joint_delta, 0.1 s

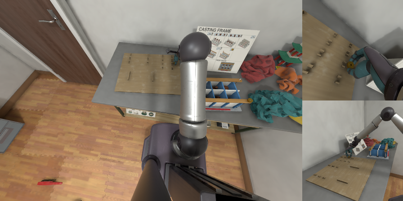R joints -14 50 -17 78 30 17 -19, 717 50 30, 0 0 -100, 100 0 0, 20, tips 15 29 124, 23 65 125, 6 63 125, -10 43 56, -22 42 51. Torso joints 607. Base. Camera 5 163 671, 44 6 -90, 14 -99 0

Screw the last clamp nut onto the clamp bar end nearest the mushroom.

R536431503528495542460485t500511497i499494498m500496499r500500500l501499500 B500500500
